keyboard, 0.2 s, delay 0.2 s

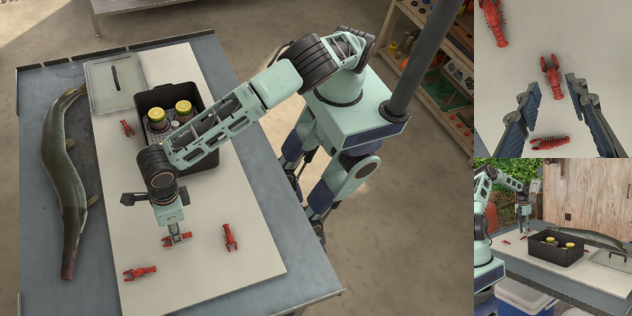R -147 889 426, 0 100 0, -34 0 94, 40. Base. Camera 957, 1 81 59, 100 -1 0

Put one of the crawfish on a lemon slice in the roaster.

> f7 x19
